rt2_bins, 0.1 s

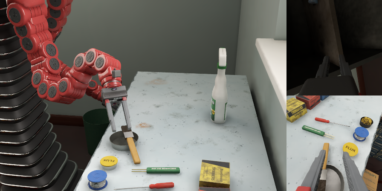R 554 -510 975, 34 -69 -63, -90 -43 0, 38. L 410 172 676, 86 -18 -47, -46 10 -88, 20. Camera 802 -1464 1526, -16 90 -41, 99 17 -2

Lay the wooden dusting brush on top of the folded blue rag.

0 129 134 126 134 132 127 76 128 128 128 128 128 128 191
